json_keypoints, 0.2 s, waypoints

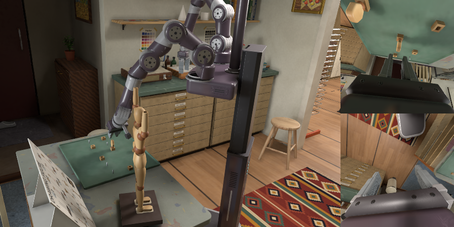R 307 -277 358, 0 0 -100, 0 100 0, 94. L 480 287 107, 51 -33 -80, 54 84 0, 26. Base. Camera -294 1412 799, 35 -86 -39, -92 -39 4
{"right": {"points": [306.6, -277.2, 478.4, 306.8, -334.1, 358.3, 306.8, -220.1, 358.4]}, "left": {"points": [419.5, 326.8, 202.3, 492.7, 306.6, 106.6, 467.7, 267.8, 106.7]}, "base": [0.0, 0.0, 0.000]}

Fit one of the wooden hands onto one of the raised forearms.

{"right": {"points": [306.1, -277.1, 478.5, 306.3, -334.0, 358.4, 306.3, -220.0, 358.5]}, "left": {"points": [420.2, 325.6, 194.3, 494.1, 305.0, 99.1, 468.9, 266.3, 99.1]}, "base": [-0.2, 0.0, 0.000]}
